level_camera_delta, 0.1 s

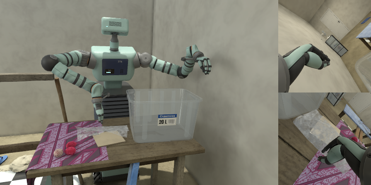R -223 456 1074, 0 96 28, 25 28 -93, 7, tips 12 25 104, 13 53 105, 5 36 62. L 368 135 1016, 13 86 -48, -25 50 83, 0, tips 12 -35 104, 18 -42 105, 3 -41 105. Camera 1109, 0 24 97, 100 -2 0

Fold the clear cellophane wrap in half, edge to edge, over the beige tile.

R501514493500500500500t500500500i500501500m500500500 L500500500t501498499i500502499m501500500
